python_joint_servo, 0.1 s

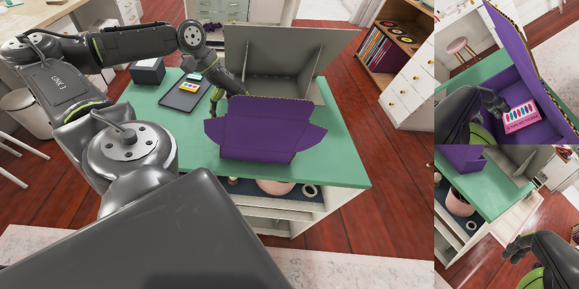R joints 97 57 -84 93 112 -69 -30, 498 -215 913, 0 -1 -100, 41 91 -1, 66, tips 15 6 124, 24 88 126, 6 87 125, -10 40 66, -22 39 60. L joints 81 109 -80 120 121 -62 -32, 300 383 851, -11 -14 -98, -77 63 0, 72, tips 15 -3 124, 24 -90 125, 7 -90 125, -10 -40 66, -22 -39 59. Torso joints 263. Base. Head 58 52. Camera 60 65 1230, 33 52 -79, 85 -53 0
right.servo_j([1.686, 0.990, -1.465, 1.628, 1.959, -1.210, -0.531])
right.gripper.move(0.066)
right.move_thumb(0.015, 0.006, 0.124)
right.move_index(0.024, 0.088, 0.126)
right.move_middle(0.006, 0.087, 0.125)
right.move_ring(-0.010, 0.040, 0.066)
right.move_little(-0.022, 0.039, 0.060)
left.servo_j([1.414, 1.895, -1.403, 2.091, 2.104, -1.077, -0.552])
left.gripper.move(0.072)
left.move_thumb(0.015, -0.003, 0.124)
left.move_index(0.024, -0.090, 0.125)
left.move_middle(0.007, -0.090, 0.125)
left.move_ring(-0.010, -0.040, 0.066)
left.move_little(-0.022, -0.039, 0.059)
torso.move(0.263)
base.move(0.000, 0.000, 0.000)
head.move(1.012, 0.908)

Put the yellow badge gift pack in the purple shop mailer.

right.servo_j([1.686, 0.990, -1.466, 1.628, 1.958, -1.210, -0.531])
right.move_index(0.024, 0.087, 0.126)
right.move_little(-0.021, 0.039, 0.060)
left.servo_j([1.412, 2.011, -1.423, 2.067, 2.140, -1.095, -0.620])
left.move_thumb(0.015, -0.003, 0.125)
left.move_index(0.024, -0.091, 0.125)
left.move_middle(0.006, -0.091, 0.125)
left.move_little(-0.021, -0.039, 0.059)
